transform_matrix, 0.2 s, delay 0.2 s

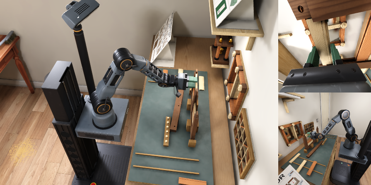R 599 202 240, 100 1 1, 1 0 -100, 35. Base. Camera 477 -956 1322, -13 68 -72, 99 16 -3
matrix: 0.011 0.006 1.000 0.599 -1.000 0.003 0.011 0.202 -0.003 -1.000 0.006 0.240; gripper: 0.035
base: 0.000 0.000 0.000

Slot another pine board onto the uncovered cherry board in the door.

matrix: 0.011 0.006 1.000 0.598 -1.000 0.003 0.011 0.202 -0.003 -1.000 0.006 0.187; gripper: 0.025
